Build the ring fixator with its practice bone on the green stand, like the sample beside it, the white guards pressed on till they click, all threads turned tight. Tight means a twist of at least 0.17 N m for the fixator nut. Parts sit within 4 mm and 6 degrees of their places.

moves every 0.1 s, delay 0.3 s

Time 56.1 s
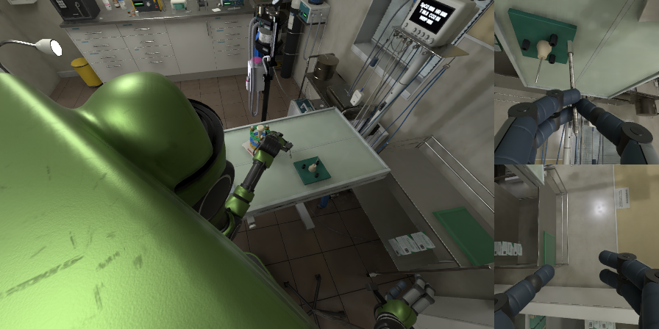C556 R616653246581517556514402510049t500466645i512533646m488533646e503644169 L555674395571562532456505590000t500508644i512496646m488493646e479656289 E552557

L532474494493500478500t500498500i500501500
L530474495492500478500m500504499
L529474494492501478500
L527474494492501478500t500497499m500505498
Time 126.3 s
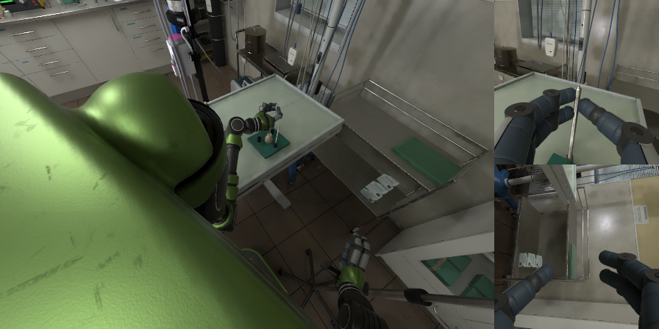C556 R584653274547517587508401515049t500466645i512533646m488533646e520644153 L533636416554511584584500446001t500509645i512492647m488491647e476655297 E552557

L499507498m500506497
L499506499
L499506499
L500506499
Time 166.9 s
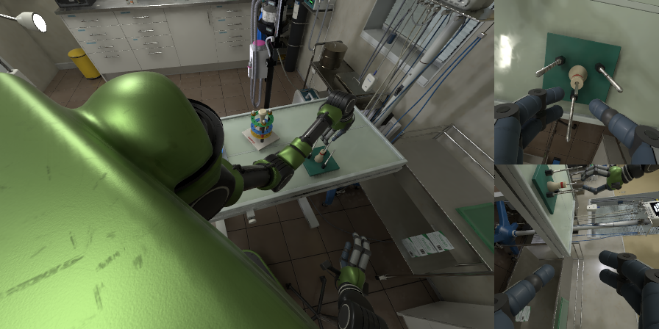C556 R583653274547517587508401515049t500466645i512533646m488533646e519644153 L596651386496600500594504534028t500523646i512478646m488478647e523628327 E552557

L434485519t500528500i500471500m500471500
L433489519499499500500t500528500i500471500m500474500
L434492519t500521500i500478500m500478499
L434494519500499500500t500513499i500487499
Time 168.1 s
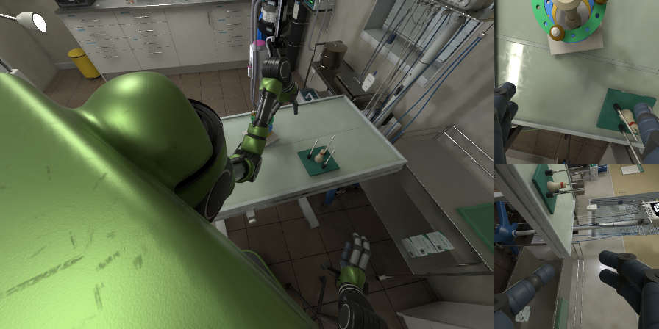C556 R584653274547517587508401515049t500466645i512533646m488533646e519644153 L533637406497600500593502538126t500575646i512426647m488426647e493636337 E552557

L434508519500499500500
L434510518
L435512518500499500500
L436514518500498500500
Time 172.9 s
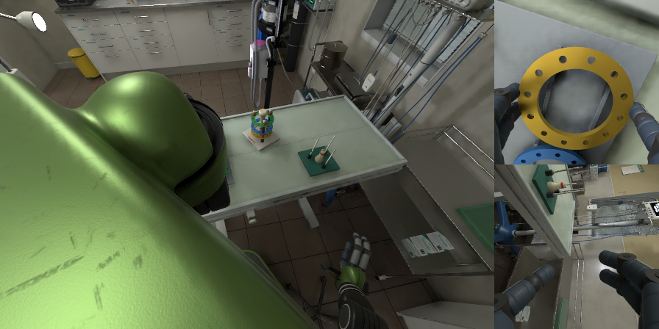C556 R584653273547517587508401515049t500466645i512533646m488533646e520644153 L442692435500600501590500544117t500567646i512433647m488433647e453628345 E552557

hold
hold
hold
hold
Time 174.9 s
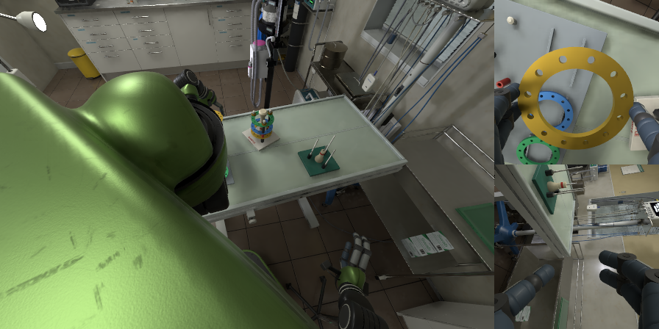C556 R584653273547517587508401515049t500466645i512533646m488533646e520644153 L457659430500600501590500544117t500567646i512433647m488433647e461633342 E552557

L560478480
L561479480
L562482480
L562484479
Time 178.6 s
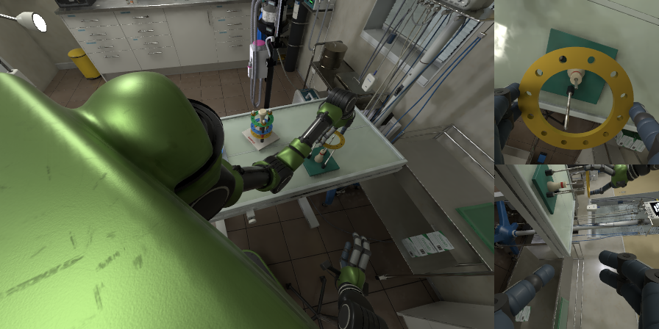C556 R583653273547517587508401515049t500466645i512533646m488533646e519644153 L596653386500600501590499544117t500567646i512433647m488433647e521631325 E552557

L499519499
L499525499
L499536499
L499545499
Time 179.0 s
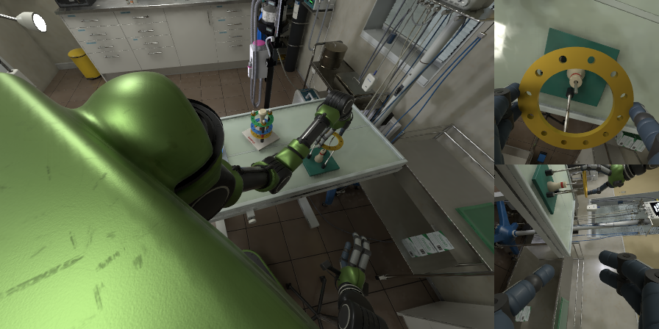C556 R583653273547517587508401515049t500466645i512533646m488533646e519644153 L596657387501600500590499544117t500567646i512433647m488433647e520632324 E552557

L499552499
L499552499
L499543500
L499532499
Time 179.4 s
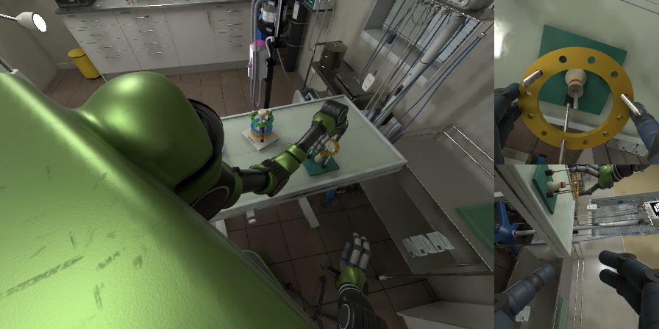C556 R583653274547517587509401515049t500466645i512533646m488533646e519644153 L596671387501600499590500544117t500567646i512433647m488433647e517635322 E552557

L499517499
hold
hold
hold
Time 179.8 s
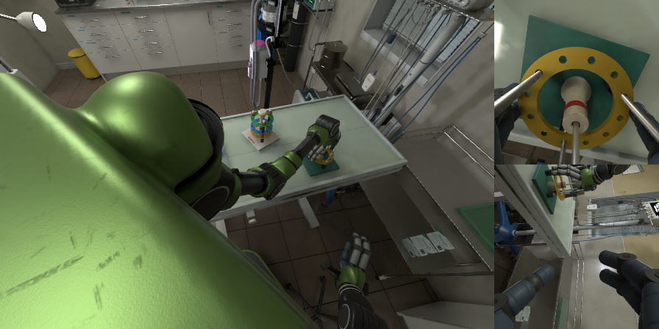C556 R583653273547517587509401515049t500466645i512533646m488533646e519644153 L596686387501600499590500544117t500567646i512433647m488433647e516637321 E552557

Lt500482504i500515503m500514503
Lt500494501i500505501m500505501
Lt500501500i500499500m500499500
Lt500502500i500498500m500498500
Lt500503500i500497500m500497500
Lt500503501i500496501m500496501
Lt500505500i500496500m500496500
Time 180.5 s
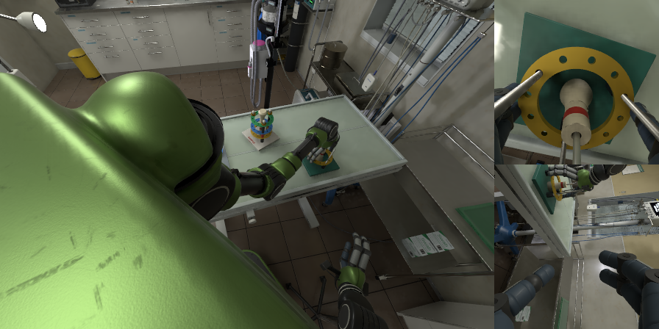C556 R583653274547517587509401515049t500466645i512533646m488533646e519644153 L596687387501600500590499544121t500569645i512432647m488432647e516637321 E552557

hold
hold
hold
hold
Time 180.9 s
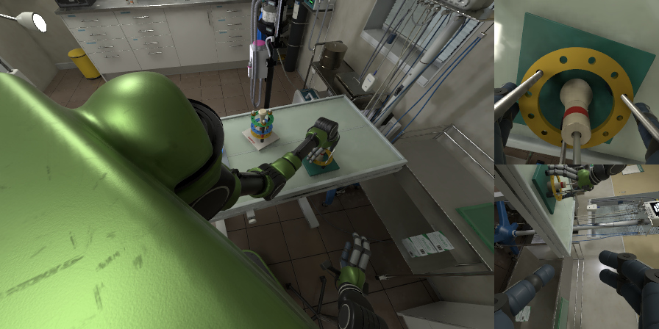C556 R583653274547517587508401515049t500466645i512533646m488533646e519644153 L596687387501600500590499544126t500574646i512427647m488427647e516637321 E552557

hold
L499497500
L499485500
L500469500
L500451499
L499440499
L499434499
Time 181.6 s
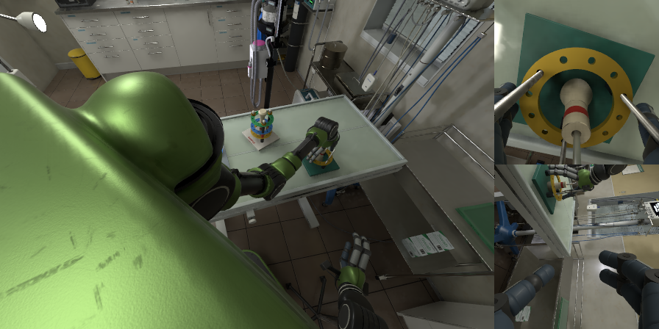C556 R583653274547517587508401515049t500466645i512533646m488533646e519644153 L596684387501600500590499544126t500575645i512426647m488427647e516637321 E552557

L498433499t500495500i500504500m500504500
L496432500500499501500t500488500i500512500m500511500
L491434500500498501500t500488500i500512500m500511500
L478441502500496501500t500489500i500511500m500510500
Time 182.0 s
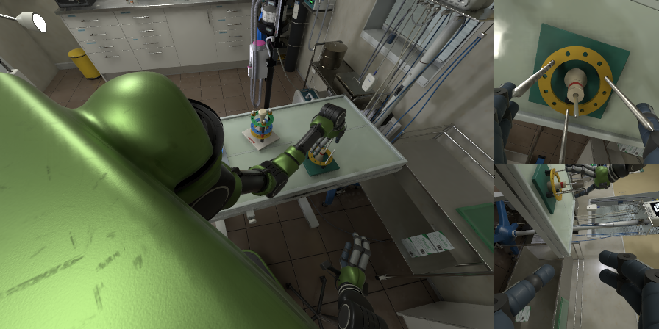C556 R583653274547517587508401515049t500466645i512533646m488533646e519644153 L596664387501600500590499544126t500575645i512427647m488427647e519633324 E552557

L463450503499494501500t500489500i500511500m500510500
L448463505499493501500t500489500i500511500m500510500
L440474506499493501500t500489500i500511500m500510500
L435485506499492501500t500489500i500511500m500510500
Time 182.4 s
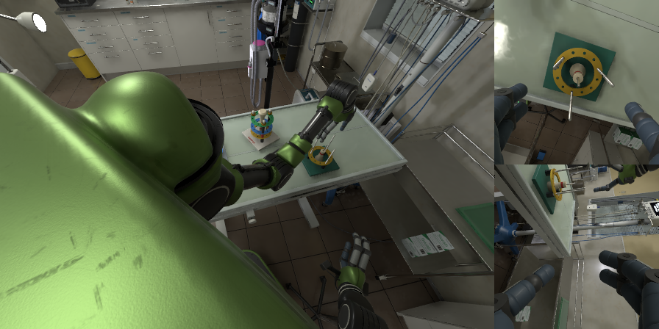C556 R583653274547517587509401515049t500466645i512533646m488533646e519644153 L591642387501600500588499547105t500562646i512440647m488439647e521630328 E552557

L433492506499491501500t500489500i500511500m500510500
L432498507499489501500t500489500i500511500m500511500
L433501507500488501500t500489500i500512500m500511500
L433504507500488501500t500488500i500512500m500511500
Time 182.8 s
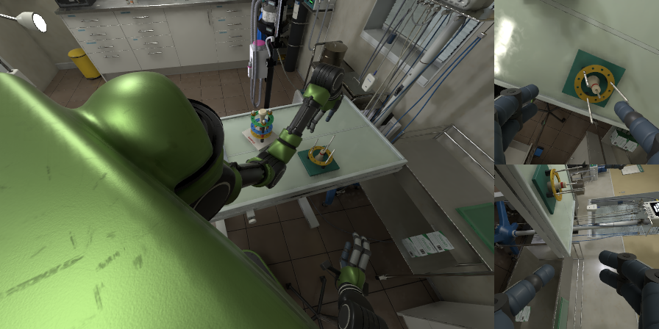C556 R583653273547517587508401515049t500466645i512533646m488533646e519644153 L571633390500600499583500555079t500548646i512453647m488451647e512633330 E552557

L433506506499487501500t500488500i500512500m500512500
L433509506499487501500t500488500i500512500m500512500
L433510506499486502500t500487500i500513500m500513500
L434512506499486502500t500488499i500512499m500513499
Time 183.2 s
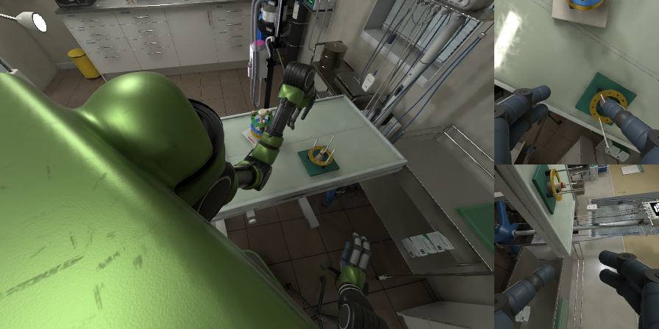C556 R584653274547517587508401515049t500466645i512533646m488533646e519644153 L550633392500600499576500565057t500537646i512465647m488462647e504638329 E552557

L434513506499486501500t500494499i500506499m500507499
L435514506500486501500t500496500i500504500m500506500
L435515506500485501500t500496499i500503499m500503499
L435516506500485501500t500485494i500511496m500511496
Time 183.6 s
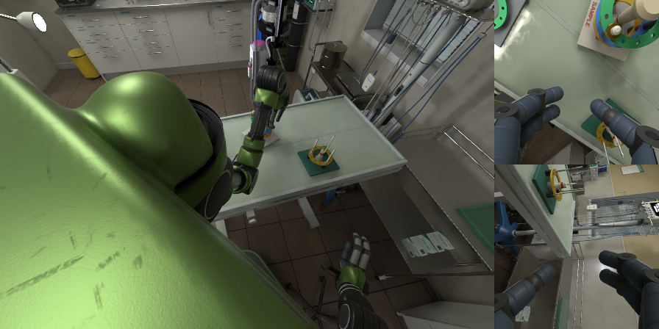C556 R584653274547517587508401515049t500466645i512533646m488533646e519644153 L527637395499600498564502577028t500522646i512479647m488476647e493642327 E552557

L436517506499485501500t500496499i500503499m500504499
L436518506499486501500t500489495i500509497m500510497
L436519506499485501500t500508503i500495502m500497502
L436520506500485501500i500495502m500496502
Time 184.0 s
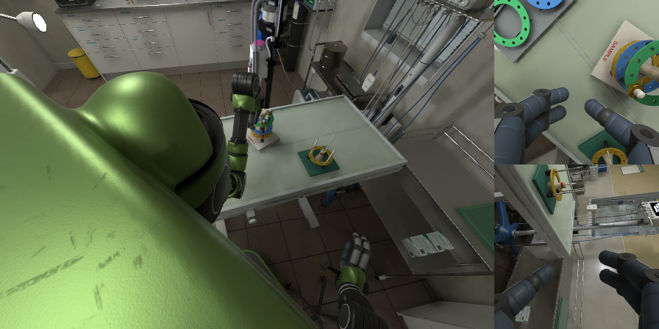C556 R584653274547517587508401515049t500466645i512533646m488533646e520644153 L501643398499600497547503588009t500512643i512487645m488485645e481647323 E552557

L436521506500485501500t500509504
L437522506500486501500
L438523505499486501500
L439525505499485501500
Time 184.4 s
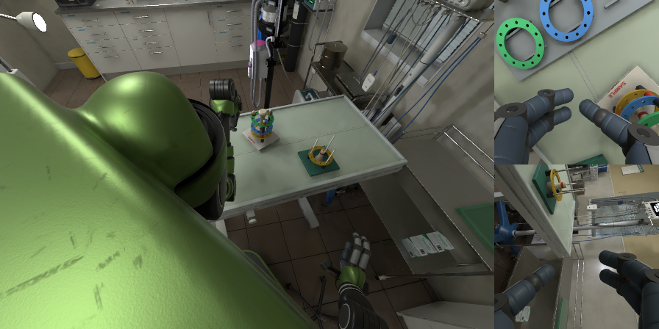C556 R584653274547517587508401515049t500466645i512533646m488533646e520644153 L479650401500600496531504595014t500516644i512485646m488485646e473648320 E552557

L439526506500485501500
L439527506500485501500
L440528506500486501500
L441531505500486501500
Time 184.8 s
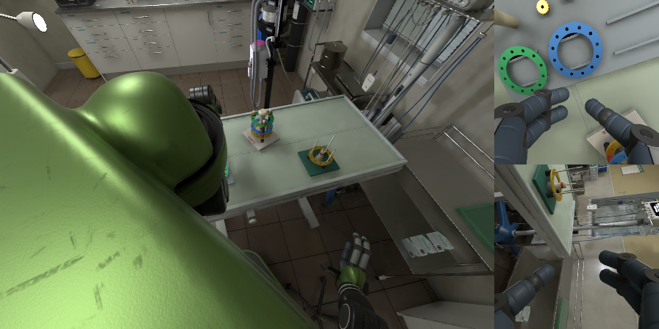C556 R584653274547517587508401515049t500466645i512533646m488533646e520644153 L457659404500600494513506599018t500518646i512483646m488483647e467649318 E552557

L443534505500486501500
L448537504500485501500
L454538504500486500500
L467535502500489500500
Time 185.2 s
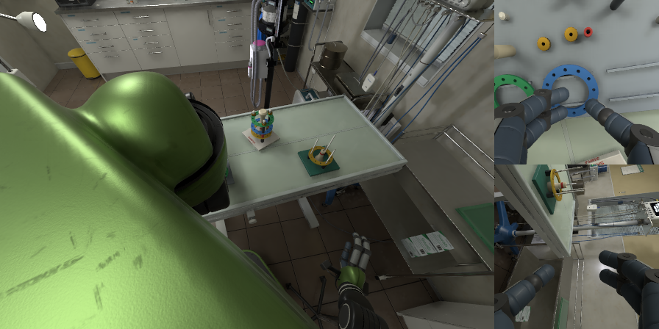C556 R584653274547517587508401515049t500466645i512533646m488533646e520644153 L436670406501600494496506600018t500518646i512483646m488483647e461648318 E552557

L479529501500492501500
L491518500500495501500
hold
hold
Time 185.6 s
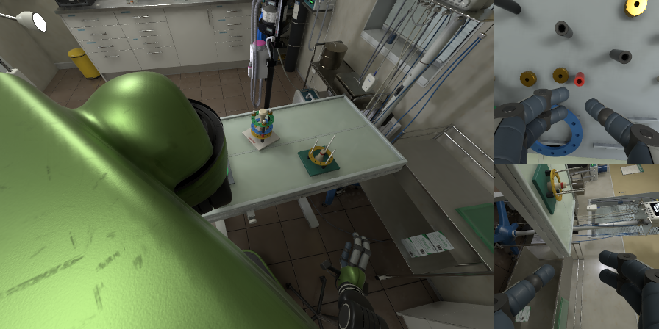C556 R584653274547517587508401515049t500466645i512533646m488533646e520644153 L422681408502600493481507598018t500518646i512483646m488483647e458647319 E552557

hold
hold
hold
L501499499
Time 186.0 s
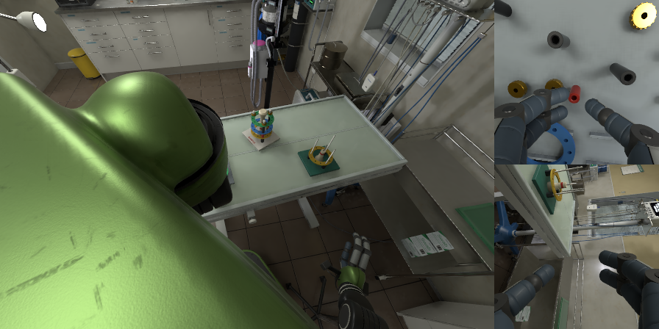C556 R584653274547517587508401515049t500466645i512533646m488533646e520644153 L419686408502600493477507597018t500518646i512483646m488483647e458647318 E552557

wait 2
L502504498
L502510498
L502515497
L501515498
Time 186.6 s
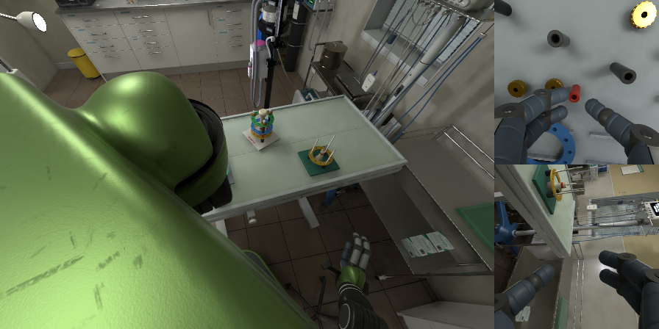C556 R584653274547517587508401515049t500466645i512533646m488533646e520644153 L420686408502600493477507597018t500518646i512483646m488483647e458647318 E552557

L500510499
L500505499
hold
Lt500495500i500503500m500504500
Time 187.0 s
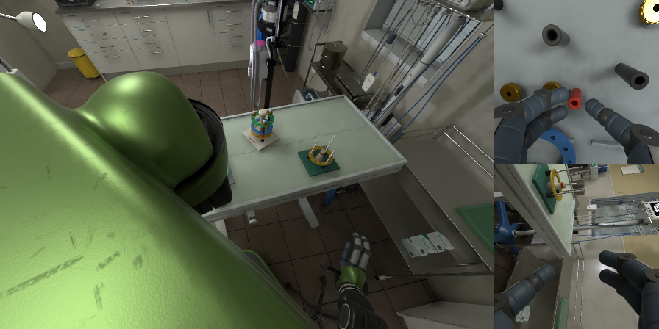C556 R584653274547517587508401515049t500466645i512533646m488533646e520644153 L420692408502600493477507597018t500518646i512483646m488483647e458648317 E552557

Li500504500m500505500
Lt500495500i500504500m500505500
Lt500494500i500504500m500505500
Lt500495500i500504500m500505500
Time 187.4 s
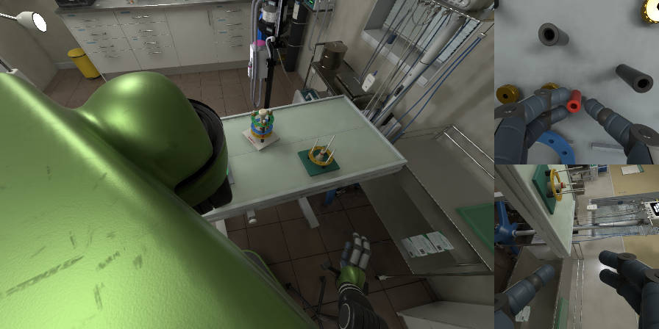C556 R584653274547517587508401515049t500466645i512533646m488533646e520644153 L420692408502600493477507597013t500515646i512485646m488485647e458648317 E552557

Lt500499500i500500501m500505500
Li500500499m500506500
Lt500497499i500502499m500501499
Lt500493497i500505498m500502498
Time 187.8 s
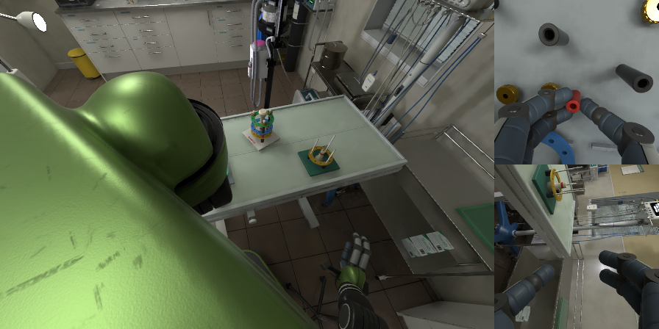C556 R584653274547517587508401515049t500466645i512533646m488533646e520644153 L420692408502600493477507597006t500511646i512487647m488490647e458648317 E552557

Lm500501499
L501498499t500494498m500502499
L501493499t500496499
L500487499m500503499
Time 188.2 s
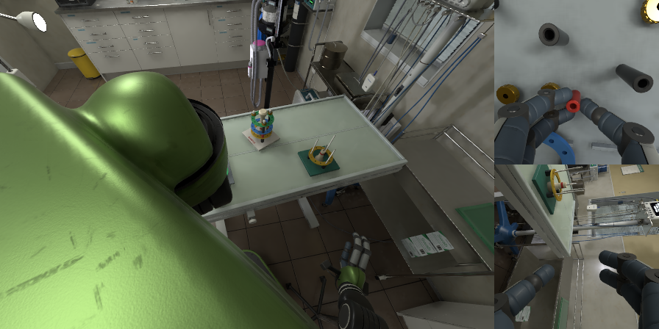C556 R584653274547517587508401515049t500466645i512533646m488533646e520644153 L420692408502600493477507597005t500511646i512487647m488491646e458648317 E552557

L500480499
L500479499
L500484499t500495498
hold
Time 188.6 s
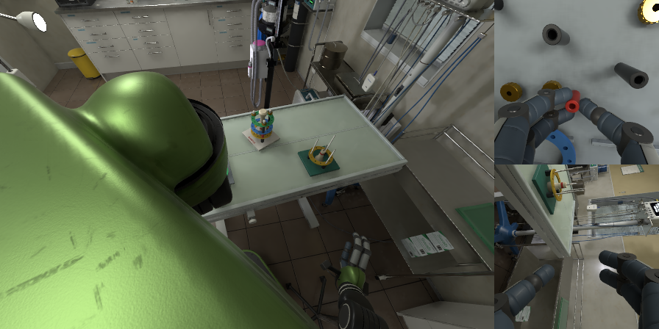C556 R584653274547517587508401515049t500466645i512533646m488533646e520644153 L420689408502600493477507597004t500510646i512487647m488491647e458648317 E552557

hold
L500498499
hold
L502497499
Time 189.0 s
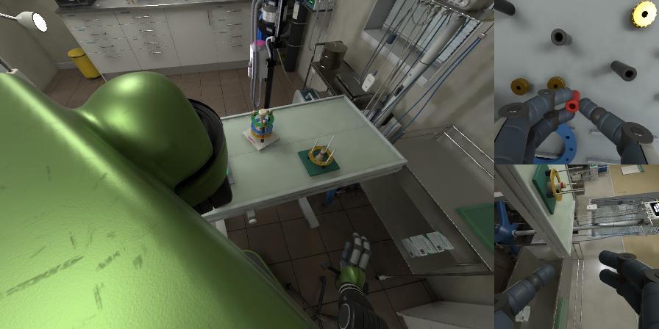C556 R584653274547517587508401515049t500466645i512533646m488533646e520644153 L420685408502600493477507597004t500510645i512487647m488492646e458648318 E552557

L511489498501504500500
L523480497500510500500
L540474496500516500500
L553473496500519500500
L562476495500521500500
